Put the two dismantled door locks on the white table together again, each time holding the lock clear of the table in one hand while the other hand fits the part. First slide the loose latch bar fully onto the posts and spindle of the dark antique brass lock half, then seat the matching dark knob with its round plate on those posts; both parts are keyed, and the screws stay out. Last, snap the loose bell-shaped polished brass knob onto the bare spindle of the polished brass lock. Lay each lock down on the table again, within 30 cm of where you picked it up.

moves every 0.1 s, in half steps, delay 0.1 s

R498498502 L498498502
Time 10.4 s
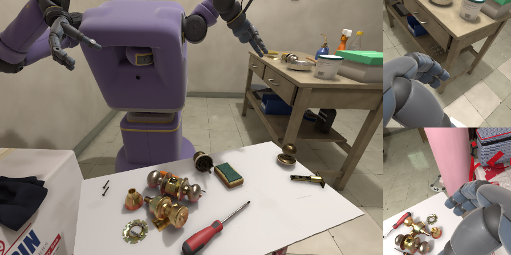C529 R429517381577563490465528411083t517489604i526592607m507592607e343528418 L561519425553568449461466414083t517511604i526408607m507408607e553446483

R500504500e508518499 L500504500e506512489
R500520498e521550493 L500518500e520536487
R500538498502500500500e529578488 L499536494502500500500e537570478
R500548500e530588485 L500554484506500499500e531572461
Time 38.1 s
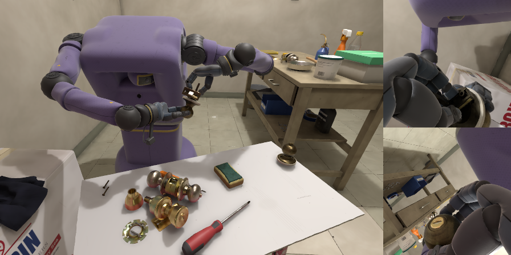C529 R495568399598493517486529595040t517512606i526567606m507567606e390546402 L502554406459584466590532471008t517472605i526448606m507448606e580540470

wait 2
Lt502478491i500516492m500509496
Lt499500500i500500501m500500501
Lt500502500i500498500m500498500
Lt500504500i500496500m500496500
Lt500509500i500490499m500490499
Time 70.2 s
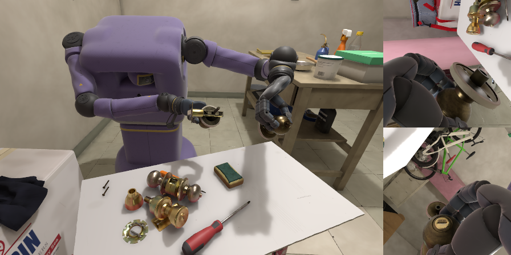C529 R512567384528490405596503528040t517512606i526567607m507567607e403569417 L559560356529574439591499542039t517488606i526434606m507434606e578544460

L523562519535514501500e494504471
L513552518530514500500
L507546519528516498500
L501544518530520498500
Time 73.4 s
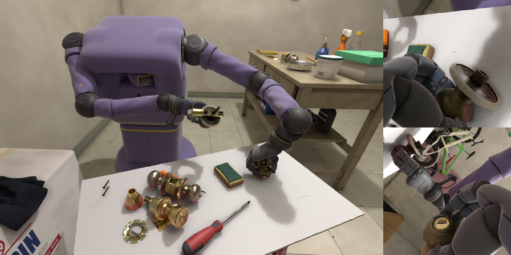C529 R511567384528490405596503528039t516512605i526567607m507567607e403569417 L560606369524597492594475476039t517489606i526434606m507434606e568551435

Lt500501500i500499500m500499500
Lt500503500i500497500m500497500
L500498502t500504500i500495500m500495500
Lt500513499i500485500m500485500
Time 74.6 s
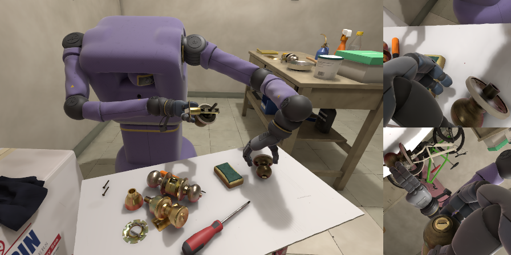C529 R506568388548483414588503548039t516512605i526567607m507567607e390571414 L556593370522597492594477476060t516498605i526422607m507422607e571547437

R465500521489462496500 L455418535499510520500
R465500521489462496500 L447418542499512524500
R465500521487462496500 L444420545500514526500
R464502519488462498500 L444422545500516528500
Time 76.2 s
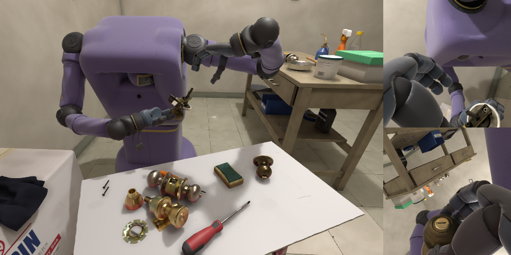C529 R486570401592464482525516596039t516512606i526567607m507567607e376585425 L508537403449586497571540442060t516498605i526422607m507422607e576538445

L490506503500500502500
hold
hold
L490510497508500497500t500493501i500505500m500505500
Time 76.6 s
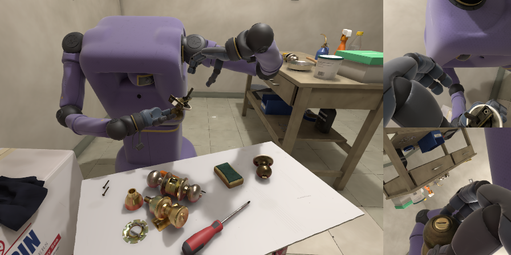C529 R486570401592464482525516596039t516512606i526567607m507567607e376585425 L507538403449586497571541442060t516498605i526422607m507422607e576538446

L478524491515500492500t500488501i500511500m500511500
L470534486521498489500t500489500i500511500m500511500
L466540489523498489500t500496500i500503500m500501500
L467546495517498491500t501481497i500512497m500506499
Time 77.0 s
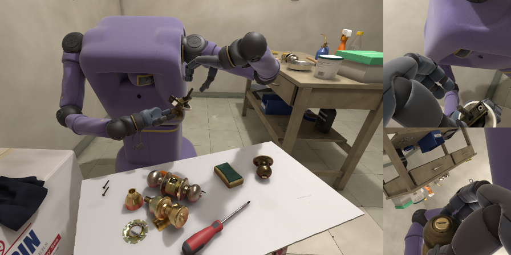C529 R486570401592464482525516596039t516512606i526567607m507567607e376585425 L502545401455589509574543449040t517487606i526432607m507432607e572544438

L470546500510498497500t500500499i500503499m500502499
L477540505t501483496i500516496m500510498
L481532507500500500500t500506501i500499501m500499501
L489516506t500505501i500498501m500498501
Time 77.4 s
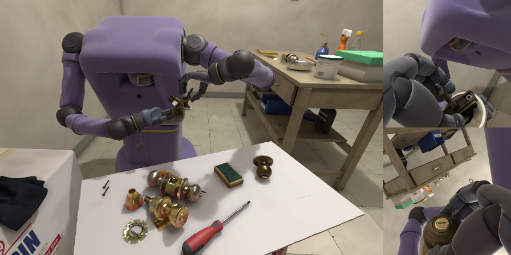C529 R486570401592464482525516596039t516512606i526567607m507567607e376585425 L496555401456589513575544451022t517477604i526439605m507439605e571548438

hold
hold
hold
Lt500494500i500505500m500505500
L498498502t500494500
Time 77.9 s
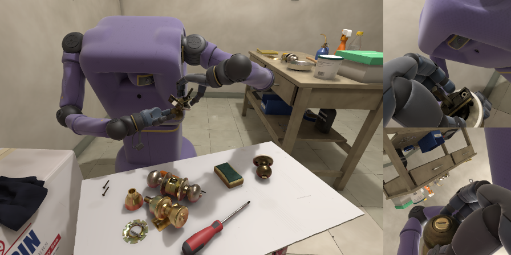C529 R486570401592464482525516595039t516512606i526567607m507567607e376585425 L496555402456589513575544451034t517484606i526435607m507435607e571548438

Lt500494500i500505500m500505500
Lt500495500i500505500m500505500
Lt500496500i500505500m500505500
Lt500496500i500505500m500505500
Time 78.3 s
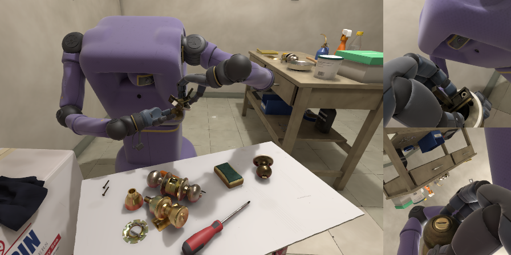C529 R486570401592464482525516596039t516512606i526567607m507567607e376585425 L496555402456589513575544451019t517477606i526443607m507443607e571548438

Lt500496500i500505500m500505500
Lt500496500i500505500m500505500
Lt500495500i500505500m500505500
Lt500499500i500501500m500501500
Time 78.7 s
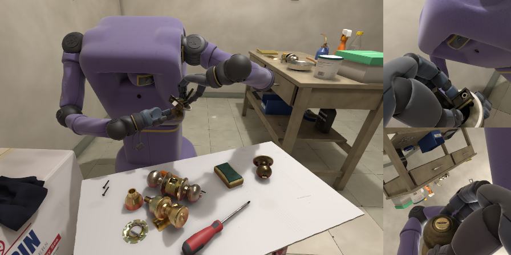C529 R486570401592464482525516596040t517512606i526567607m507567607e376585425 L496555402456589513575544451012t517475606i526447607m507447607e571548438

Lt501482493i500511494m500506497
Lt504467483i500521487m500512494
L500496502t506458473i500529480m500517491
L503492504496500501500t506460475i500528482
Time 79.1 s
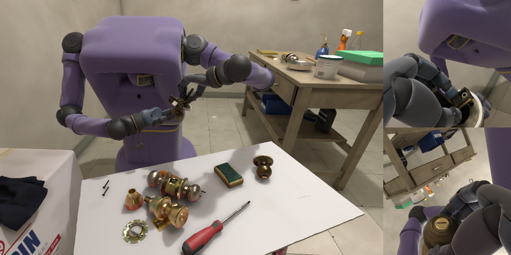C529 R486570401592464482525516596040t517512606i526567607m507567607e376585425 L496555402456589513575544451008t517471605i526447606m507447606e571548438

L505488503492500503500i500529481m500517492
L507486503490498503500
L507486503490498503500
L507484505490500503500
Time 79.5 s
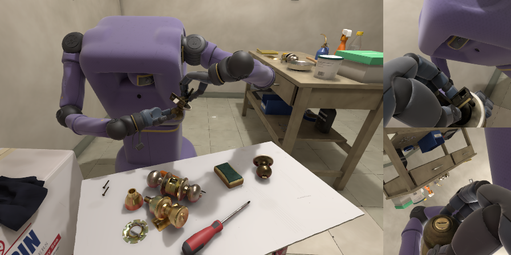C529 R486570401592464482525516596040t517512606i526567607m507567607e376585425 L498553402454588506574543448008t517471605i526447606m507447606e572546440

L507486505491500505500
L507486503491498505500
L507486503490498503500
L508486503490500503500
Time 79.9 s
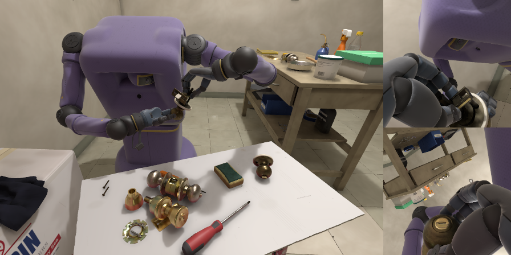C529 R486570401592464482525516595040t517512606i526567607m507567607e376585425 L499550402451587500573541446008t517471605i526447606m507447606e574544443

L507486505490500503500
L503490504
hold
hold
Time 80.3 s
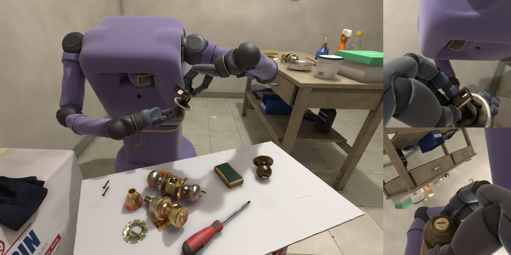C529 R486570401592464482525516595040t517512606i526567607m507567607e376585425 L500549402450586497573541445008t517471605i526447606m507447606e575542445

L500498502495502505500
L500500502491504507500
L496504503495504505500
L492508501
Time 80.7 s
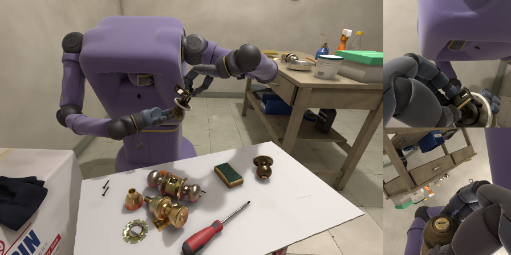C529 R486570401592464482525516595040t517512606i526567607m507567607e376585425 L500550402446584495570541442008t517471605i526447606m507447606e575543446

L490512501
L490512503
L490510501
L490508501
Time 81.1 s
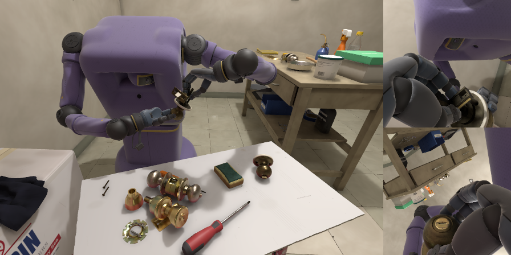C529 R486571401592464482525516595040t517512606i526567607m507567606e376585425 L498553402446584495570541442008t517471605i526447606m507447606e575544445

L494506501
L496502503
hold
hold
L500494502
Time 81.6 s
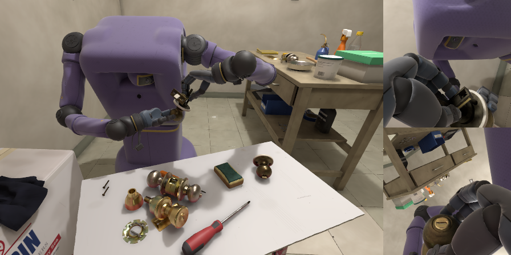C529 R485571401592464482525516595040t517512606i526567607m507567606e376585425 L498554402446584495570541442008t517471605i526447606m507447606e575545445

L504490501
L502488502
L498490502
L494496503
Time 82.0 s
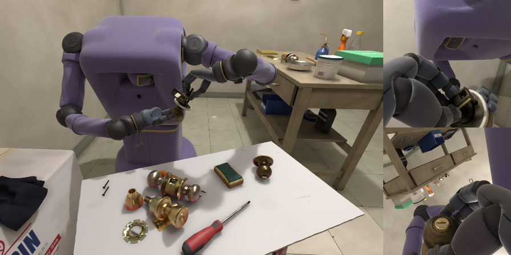C529 R486570401592464482525516596040t517512606i526567607m507567607e376585425 L498552402446584495570541442008t517471605i526447606m507447606e575544445

L494502503
L492506501
L492508501
L494506503
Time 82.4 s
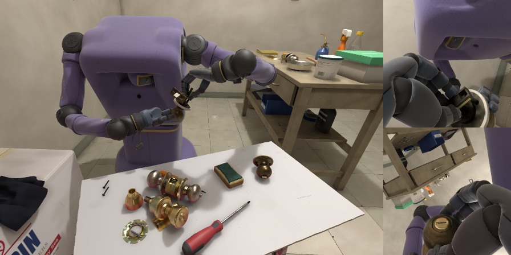C529 R486571401592464482525516595040t517512606i526567607m507567606e376585425 L497553402446584495570541442008t517471605i526447606m507447606e574545445

hold
L496502503
hold
hold
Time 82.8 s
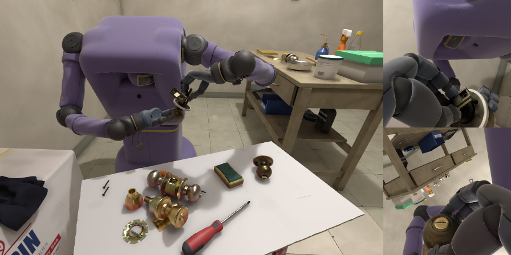C529 R486571401592464482525516595040t517512606i526567607m507567606e376585426 L497554402446584495570541442008t517471605i526447606m507447606e574545445

L501494504
L505488503
L507488505502500498500
L505492505506500497500
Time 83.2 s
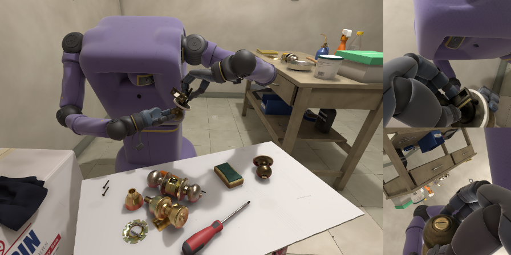C529 R486570401592464482525516596040t517512606i526567607m507567607e376585425 L498552402446584495570541442008t517471605i526447606m507447606e575544445

L501500504
L494506501
L492506501
L492508501
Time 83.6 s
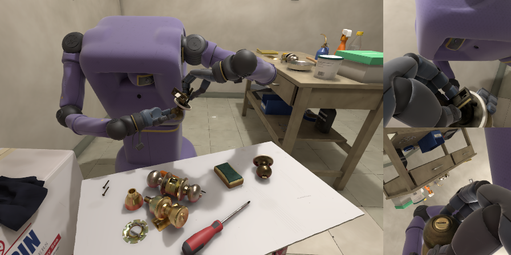C529 R486571401592464482525516595040t517512606i526567607m507567607e376585425 L498553402447585497570542443008t517471605i526447606m507447606e574545445

hold
hold
hold
L499500504498504498500
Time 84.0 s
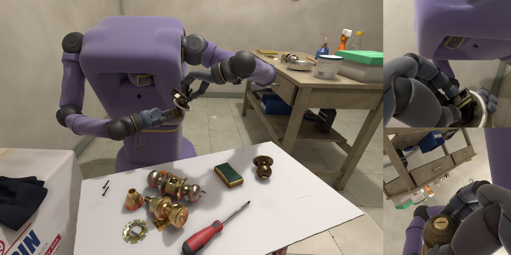C529 R485571401592464482525516595040t517512606i526567607m507567606e376585426 L497554402447585497570542442008t517471605i526447606m507447606e574545445

L499498504496508499500
L498498502496510499500
L498500502496510499500
L496500503496506499500
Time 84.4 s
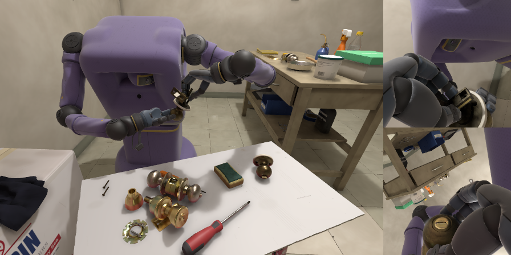C529 R486571401592464482525516595040t517512606i526567607m507567606e376585425 L498554402447585497567539437008t517471605i526447606m507447606e573546443

hold
hold
hold
L498500502506492499500
L498500502510484501500
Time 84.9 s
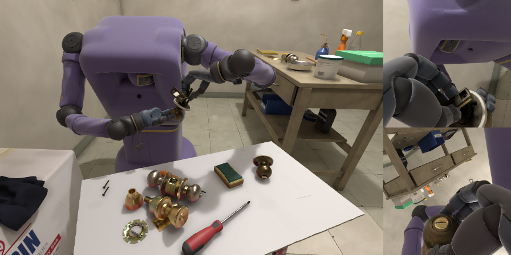C529 R486571401592464482525516595040t517512606i526567607m507567606e376585425 L498553402447585497567539437008t517471605i526447606m507447606e574546443

L499500504508484501500
L497500505506488499500
L496502503506492499500
L496502503506492499500
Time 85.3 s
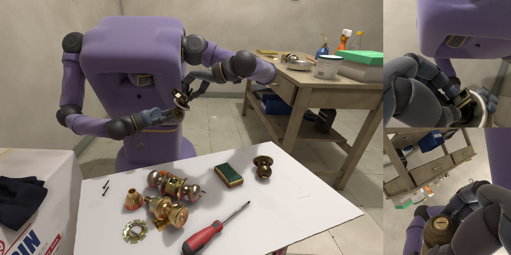C529 R486571401592464482525516596040t517512606i526567607m507567606e376585425 L498553402447585496573543447008t517471605i526447606m507447606e575543446

hold
hold
L496500503498504500500
L498498500494510499500
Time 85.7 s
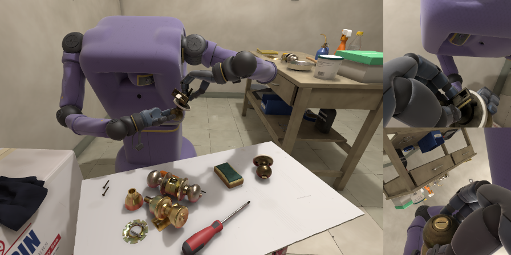C529 R486571401592464482525516596040t517512606i526567607m507567606e376585425 L498553402447585497574544449008t517471605i526447606m507447606e575543447

L498498500494512499500m500518491
L496498501494512499500
L496500499498504498500
L494500499
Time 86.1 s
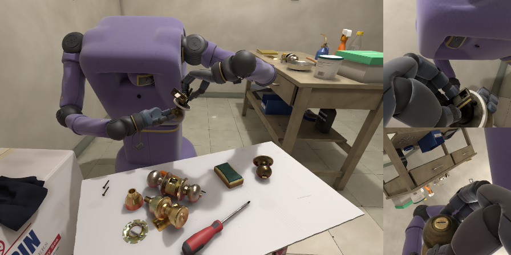C529 R486571401592464482525516595040t518512606i526567607m507567607e376585425 L497553401447585497570542442008t517471605i526448606m507447606e574545444

L496500501502498500500
Rt504547480
hold
hold
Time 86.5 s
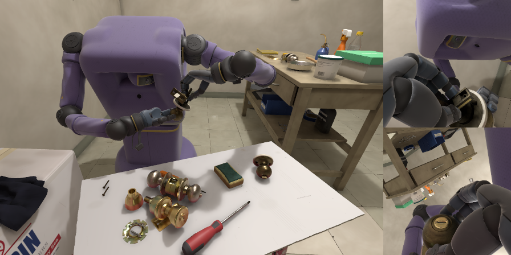C529 R486571401591464482525516595040t518512606i526567607m507567607e376585426 L497553401447585497571542443008t517471605i526448606m507447606e574545444

L501496504
L503492506
L505488505503504495500
L505488503507506491500
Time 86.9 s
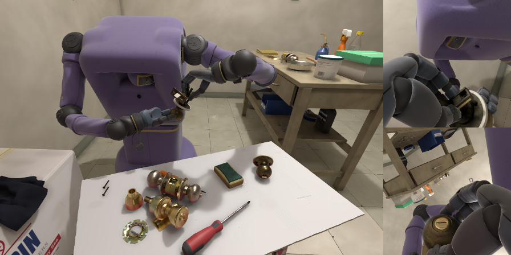C529 R486570401591464482525516596039t516512606i526567607m507567607e376585425 L498552402448585498571542443008t517471605i526447606m507447606e574545444

L500492502505504493500
hold
hold
hold
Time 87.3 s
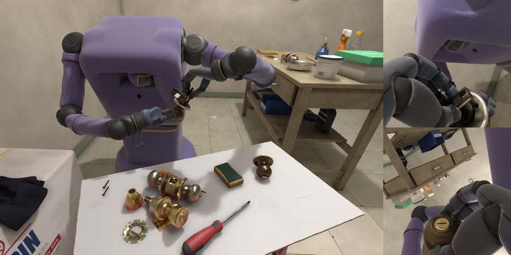C529 R486570401592464482525516596039t515512605i526567607m507567607e376585425 L498552402451587502571541443008t517471605i526447606m507447606e573545442

L498498500498502500500
L496500501
L496502501
L494504503
L494504503
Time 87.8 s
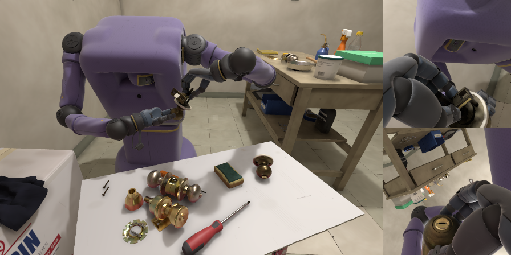C529 R486571401592464482525516595039t515512605i526567607m507567607e376585425 L498552402451587502570541442008t517471605i526447606m507447606e573546441

hold
hold
L502492502
L507486503
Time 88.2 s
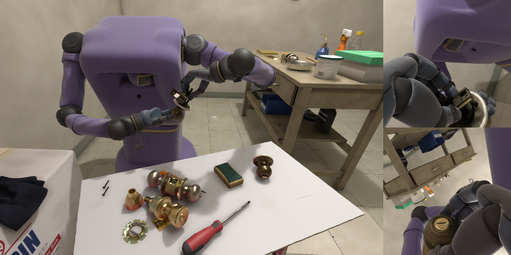C529 R486571401592464482525516595039t515512605i526567607m507567607e376585425 L498553402450587501570541442008t517471605i526448606m507447606e573546441

L507486503498506500500
L503490504494510499500
L496498503494508499500
L492504503
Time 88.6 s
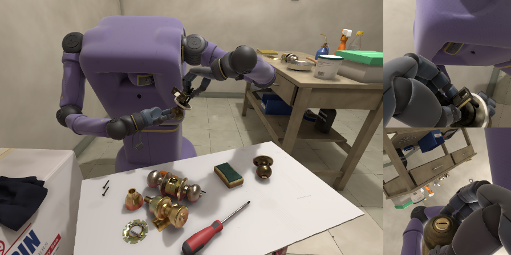C529 R486570401592464482525516595039t515512605i526567607m507567607e376585425 L499551402451587501568539438008t517471605i526447606m507447606e572546440

L492508501
Rt508546480 L492508501
hold
hold
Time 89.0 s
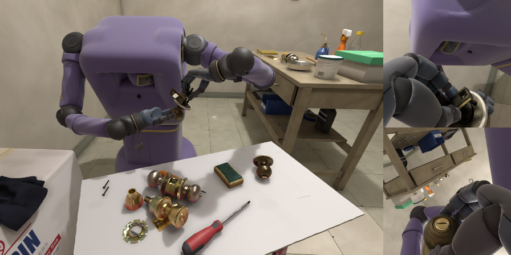C529 R486571401592464482525516595039t516512605i526567607m507567607e376585425 L497553402451587501567539437008t517471605i526448606m507447606e572547440

L498498502
hold
hold
L496502503496498503500
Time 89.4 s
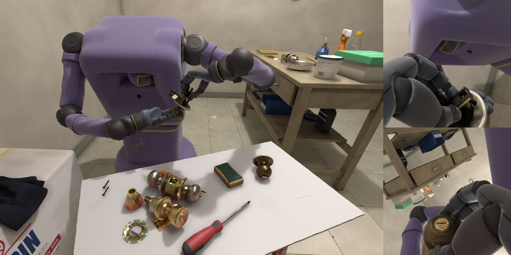C529 R486571401592464482525516595039t516512605i526567607m507567607e376585425 L497553402451587501567539437008t517471605i526448606m507447606e572547440

L495506505494496503500
L492508503494498503500
L490510501496498503500
L488512502
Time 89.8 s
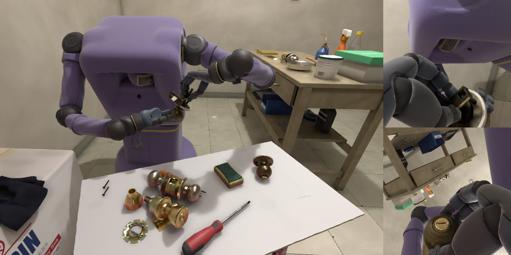C529 R485571401592465483525517595039t516512605i526567606m507567606e376585425 L497555402449586498568539437008t517471605i526448606m507447606e572547441

L490510501
L492508501
hold
hold
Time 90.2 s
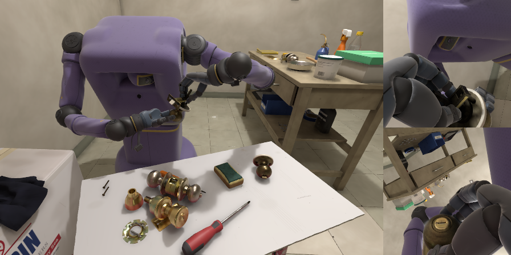C529 R485572401592465482525517595039t516512605i526567606m507567606e375585426 L496556402449586498568539438008t517471605i526448606m507447606e572547441

L501494504
L507484505
L507480505
L505482507
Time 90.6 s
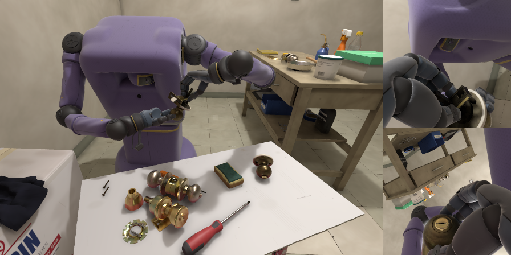C529 R486570401592464483525517595039t516512605i526567607m507567607e376585425 L497553402449586498568539438008t517471605i526447606m507447606e573546442

hold
L501492504
hold
hold
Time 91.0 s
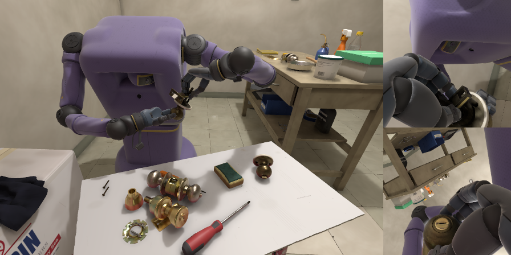C529 R486570401592464483525517595039t516512605i526567607m507567607e376585425 L498552403449586498568538438008t517471605i526447606m507447606e573545442

Rt509546480 L496498503498500500500
L496502503
L496502503496500503500
L496502503496498503500
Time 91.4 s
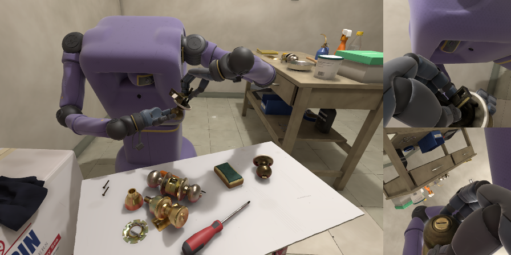C529 R486571401592464483525517595039t517512606i526567607m507567607e376585425 L497553403448585496568538437008t517471605i526447606m507447606e574545443

L497502505496498503500
L496502503496498503500
L496502503496498503500
L496502503
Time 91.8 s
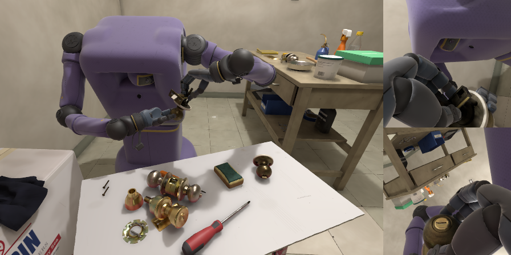C529 R486571401592464483525517595039t517512606i526567607m507567606e376585425 L497554403447584493568538437008t517471605i526448606m507447606e574545445

hold
L496500503t507461476i500530480
hold
L496500503498500500500
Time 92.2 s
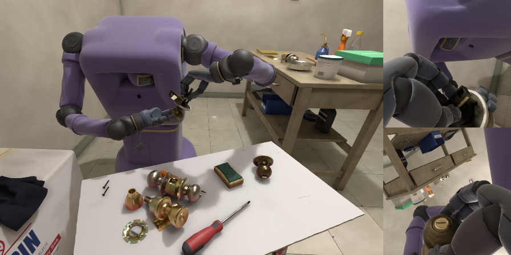C529 R486571401592464483525517595039t517512606i526567606m507567606e376585425 L497554403447584493568538437008t517471605i526448606m507448606e574545445

hold
hold
L501496504
L503492504
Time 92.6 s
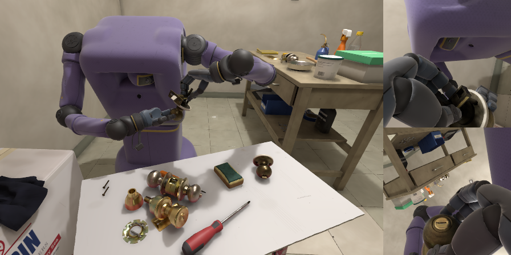C529 R486571401592464483525517595039t517512606i526567607m507567606e376585425 L497553403447584492568537437008t517471605i526448606m507448606e575545445

L502492502498504500500
L502494500494508501500
L500496502494508501500
hold
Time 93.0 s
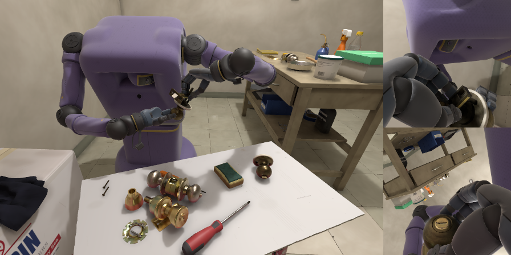C529 R486570401592464483525517595039t516512606i526567607m507567607e376585425 L497553403446584492565536433008t517471605i526448606m507448606e574545444

hold
L498496502
L498498500498498500500
L496500501
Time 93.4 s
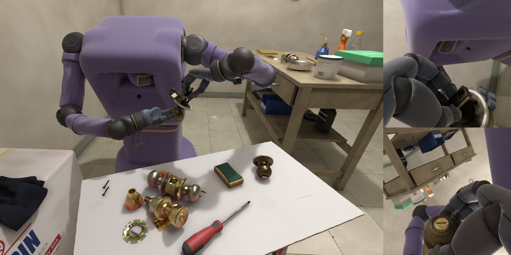C529 R486570401592464483525517595040t517512606i526567607m507567607e376585425 L497553402446584491565535433008t517471605i526448606m507448606e574545444

L496500503496498503500
L494504503495498505500
L494504503494498503500
L496502503
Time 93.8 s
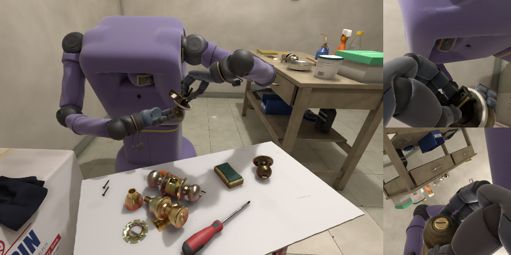C529 R486570401592464482525516595040t517512606i526567607m507567607e376585425 L496554402444582488565535433008t517471605i526448606m507448606e575545446

hold
hold
hold
L496500503498498502500
L492504503
